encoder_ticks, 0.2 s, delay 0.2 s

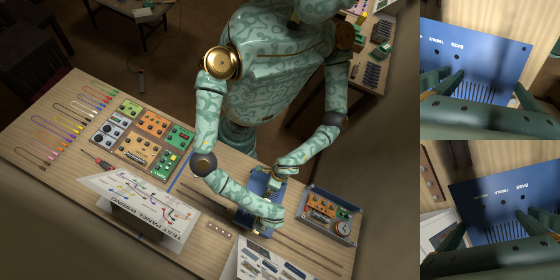R joints 60 28 -74 71 97 -95 25, 500 -184 75, -8 8 -99, -69 72 11, 110. L joints 54 0 -82 78 77 -100 150, 397 -75 73, 7 -7 -99, -69 72 -10, 110. Torso joints 397. Base. Camera 510 -503 1034, -38 25 -89, 37 92 10
2728,2372,1206,2861,3152,963,2335,110,2668,2049,1110,2934,2925,916,3759,110,397,0,0,2048

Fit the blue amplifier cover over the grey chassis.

2729,2372,1207,2872,3168,957,2341,110,2672,2049,1115,2939,2916,923,3758,110,397,0,0,2048
